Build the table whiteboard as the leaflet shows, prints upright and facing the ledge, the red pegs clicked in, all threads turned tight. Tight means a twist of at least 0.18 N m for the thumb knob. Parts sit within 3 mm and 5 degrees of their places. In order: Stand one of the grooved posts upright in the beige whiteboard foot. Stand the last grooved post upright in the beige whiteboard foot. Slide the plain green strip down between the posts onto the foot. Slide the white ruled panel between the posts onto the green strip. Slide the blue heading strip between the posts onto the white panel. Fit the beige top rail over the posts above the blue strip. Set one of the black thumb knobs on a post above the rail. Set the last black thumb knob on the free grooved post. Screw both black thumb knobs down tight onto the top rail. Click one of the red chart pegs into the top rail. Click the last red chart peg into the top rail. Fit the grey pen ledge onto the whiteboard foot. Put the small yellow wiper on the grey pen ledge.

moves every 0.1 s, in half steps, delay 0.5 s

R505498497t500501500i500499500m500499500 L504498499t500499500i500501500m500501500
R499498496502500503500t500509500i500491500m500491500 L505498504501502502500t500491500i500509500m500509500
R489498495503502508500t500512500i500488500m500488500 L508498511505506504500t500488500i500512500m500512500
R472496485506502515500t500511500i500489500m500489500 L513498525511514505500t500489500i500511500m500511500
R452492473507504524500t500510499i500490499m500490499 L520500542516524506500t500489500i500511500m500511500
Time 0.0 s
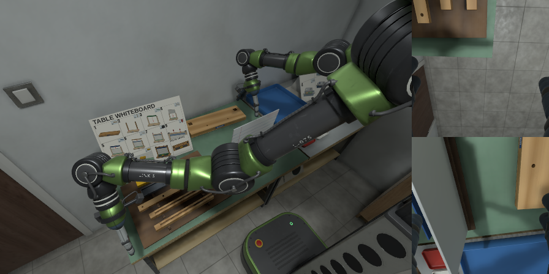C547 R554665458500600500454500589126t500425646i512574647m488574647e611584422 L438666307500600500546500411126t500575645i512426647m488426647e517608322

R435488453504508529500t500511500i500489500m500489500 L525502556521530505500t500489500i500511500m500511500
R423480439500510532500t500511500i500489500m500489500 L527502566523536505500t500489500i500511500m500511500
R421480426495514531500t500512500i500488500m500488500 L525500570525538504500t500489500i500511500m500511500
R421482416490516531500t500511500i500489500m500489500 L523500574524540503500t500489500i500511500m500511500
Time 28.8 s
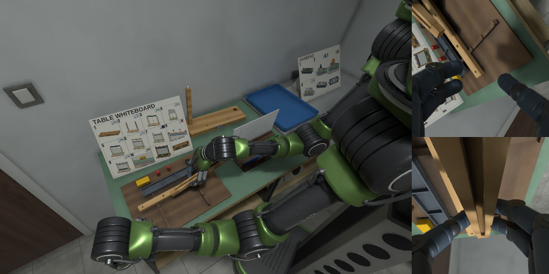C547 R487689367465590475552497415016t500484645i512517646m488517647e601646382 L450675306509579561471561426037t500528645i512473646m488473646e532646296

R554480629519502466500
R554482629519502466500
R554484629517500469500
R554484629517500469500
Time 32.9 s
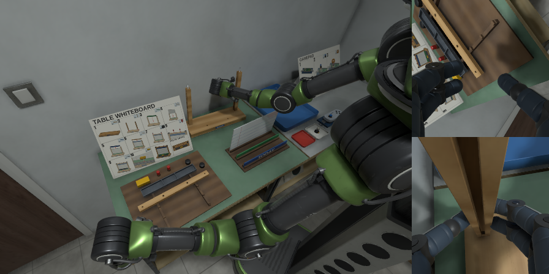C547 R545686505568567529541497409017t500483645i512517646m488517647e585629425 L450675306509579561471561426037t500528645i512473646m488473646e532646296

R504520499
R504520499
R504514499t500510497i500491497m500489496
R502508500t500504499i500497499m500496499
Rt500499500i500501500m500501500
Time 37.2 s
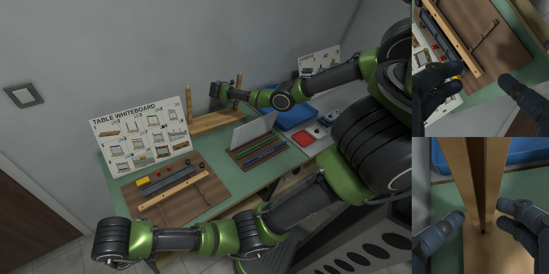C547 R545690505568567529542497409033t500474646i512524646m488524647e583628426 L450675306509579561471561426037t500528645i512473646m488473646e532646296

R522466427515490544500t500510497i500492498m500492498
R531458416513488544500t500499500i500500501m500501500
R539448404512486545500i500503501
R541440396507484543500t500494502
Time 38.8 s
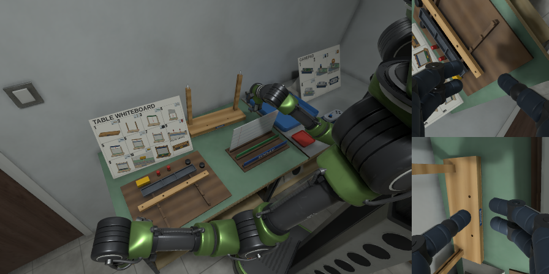C547 R558662454490589545545544422020t500481645i512518646m488518646e646653386 L450675306509579561471561426037t500528645i512473646m488473646e532645296

R526610459474500490500
R509612480476506492500
R495594497481510493500
R491570506487510496500
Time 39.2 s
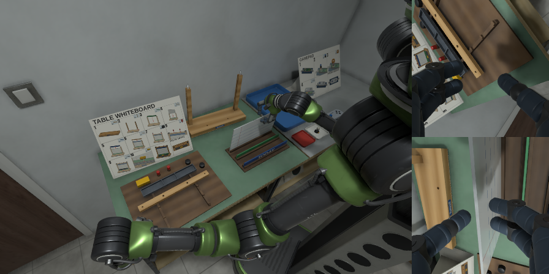C547 R570667437483593534552537423020t500481645i512518646m488518646e667648381 L450675306509579561471561426037t500528645i512473646m488473646e532645296

R493538507
hold
hold
hold
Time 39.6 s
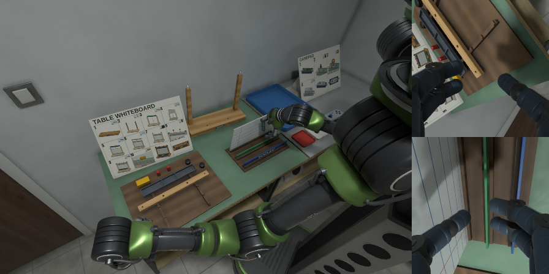C547 R575685428488597520555523420020t500481645i512518646m488518646e674645379 L450675306509579561471561426037t500528645i512473646m488473646e532645296

hold
R502500500
R502508502
R501522504
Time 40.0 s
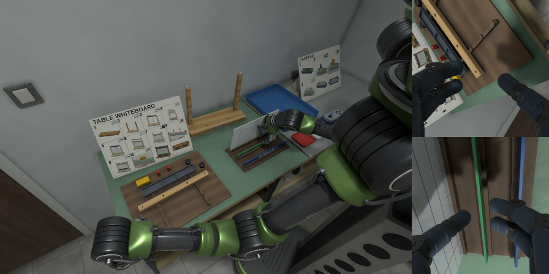C547 R574694429491598515551518416020t500481645i512518646m488518646e670647379 L450675306509579561471561426037t500528645i512473646m488473646e532645296

R499540506
R497556509498500500500
R497560509
R497556509
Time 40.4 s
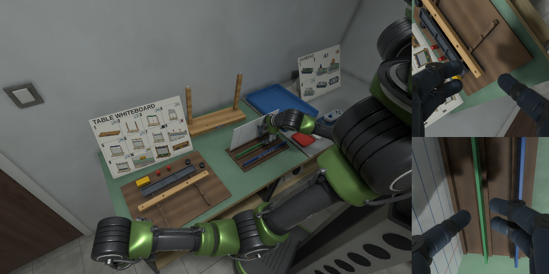C547 R574694429491598515551518416020t500481645i512518646m488518646e670647379 L450675306509579561471561426037t500528645i512473646m488473646e532645296

R497544507
R499532506
R501520504496500499500t500504500i500495500m500496500
R501510504489500494500
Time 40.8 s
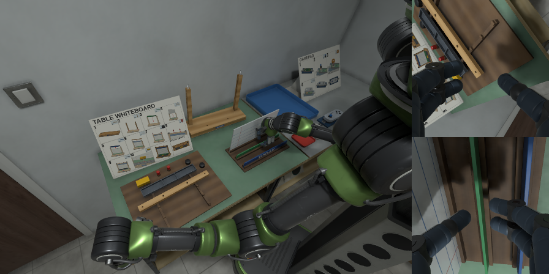C547 R573701430491599515551517416020t500481645i512518646m488518646e670647379 L450675306509579561471561426037t500528645i512473646m488473646e532645296

R499504504480500489500t500504500m500496500
R499500504475500486500t500504500i500495500m500496500
R501498504480500487500t500504500i500495500m500496500
R500498502487500492500t500504500i500495500m500496500
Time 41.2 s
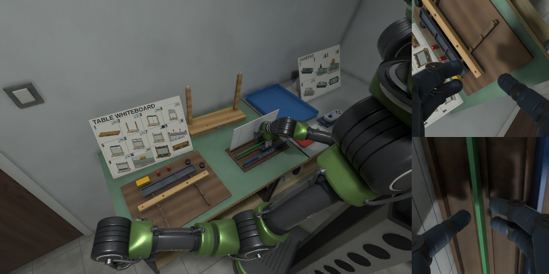C547 R573708431491599514551517416020t500481645i512518646m488518646e668648379 L450675306509579561471561426037t500528645i512473646m488473646e532645296

R502494500t500504500i500495500m500496500
R504490499t500504500i500495500m500496500
R504476499t500499500i500500499m500496500
R506462497t500499500i500500499m500495500
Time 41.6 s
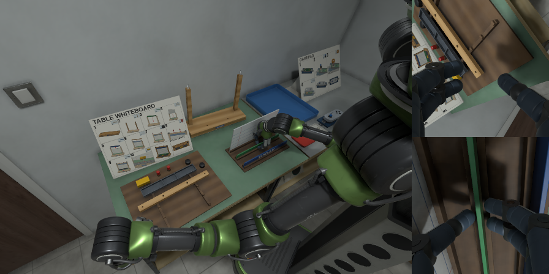C547 R572709431497600504552504415009t500486645i512512647m488513646e663649378 L450675306509579561471561426037t500528645i512473646m488473646e532645296

R507454493t500509496i500492497m500495498
R508452488t500519491i500486494m500490494
R508462488t500524486i500481491m500485491
R507476493t500522488m500484491
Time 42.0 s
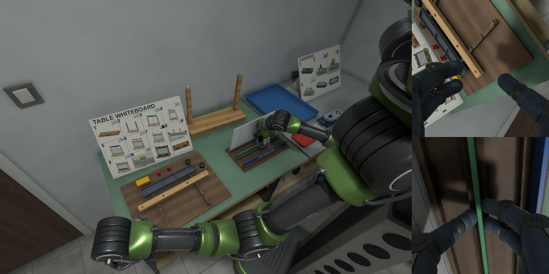C547 R573708431500600499552500415002t500489646i512508647m488509647e660650379 L450675306509579561471561426037t500528645i512473646m488473646e532645296

hold
hold
Rt500520490
hold
